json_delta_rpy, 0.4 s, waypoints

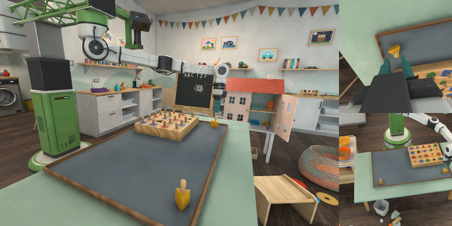R 896 350 858, 0 0 -100, -1 -100 0, 32. Base. Camera 1018 -572 1050, -41 88 -24, 90 43 3

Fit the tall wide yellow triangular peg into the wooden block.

{"arm": {"position": {"x": -1.8, "y": 0.8, "z": -28.2}, "rotation": {"roll": 0.1, "pitch": -0.1, "yaw": 0.5}}, "base": {"forward": 0.1, "left": 0.0, "turn_left": 0.0}}
